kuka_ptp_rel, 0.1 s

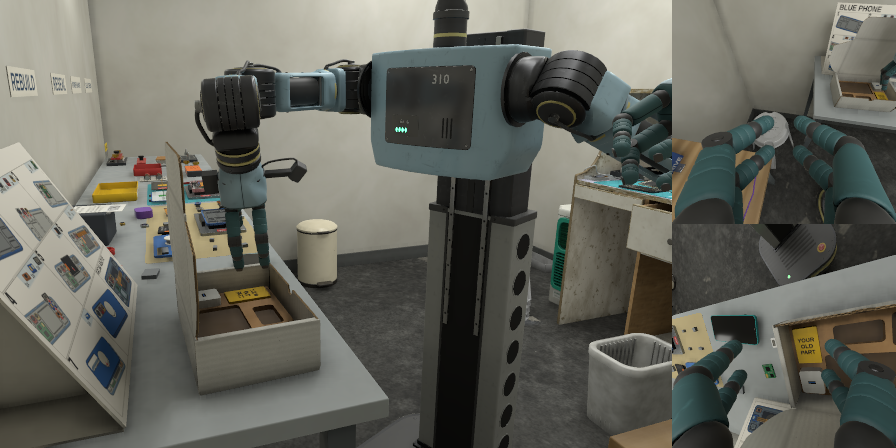R joints 89 4 -91 60 94 -111 1, 480 -50 945, -28 -27 -92, 52 77 -38, 86, tips 19 -51 131, 19 51 131, -19 51 131, -19 -51 131. L joints -47 37 87 139 101 -78 74, 327 429 1095, 79 -22 -57, -27 -96 0, 20, tips 19 18 131, 19 -18 131, -19 -18 131, -19 18 131. Torso joints 676. Base. Camera 906 578 1166, -67 -69 -26, -72 70 0

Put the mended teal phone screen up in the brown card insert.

R: PTP_REL {A1 -0.88, A2 6.23, A3 0.98, A4 6.13, A5 2.43, A6 3.27, A7 5.28}
R: GRIP(86.6)
L: GRIP(19.5)
